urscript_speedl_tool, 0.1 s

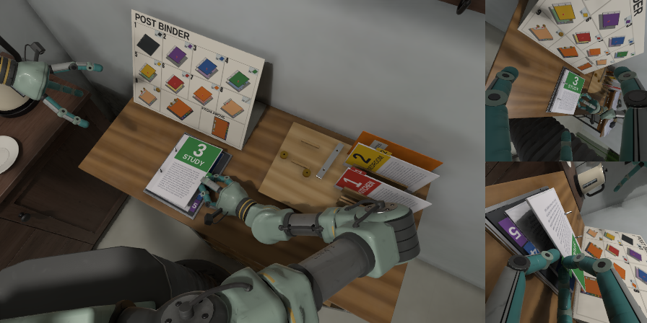R -129 810 287, -74 33 59, 33 -57 75, 13, tips 0 -19 147, 3 2 140, -19 7 147. L -422 632 465, 70 71 12, 57 -65 50, 142, tips 0 82 147, 71 -41 147, -71 -41 147. Base. Camera 866, -2 92 40, 100 3 0

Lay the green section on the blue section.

speedl(in_tool([-0.043, 0.012, -0.147, 0.05, 0.18, -0.32]), a=5) # right
rq_move(239) # right
set_thumb([0.000, 0.000, 0.000]) # right
set_index([0.000, 0.000, 0.000]) # right
set_middle([0.013, -0.001, 0.001]) # right
speedl(in_tool([0.000, 0.000, 0.000, 0.00, 0.00, 0.00]), a=5) # left
rq_move(0) # left
set_thumb([0.000, 0.000, 0.000]) # left
set_index([0.000, 0.000, 0.000]) # left
set_middle([0.000, 0.000, 0.000]) # left
set_base([0.000, 0.000, 0.00])
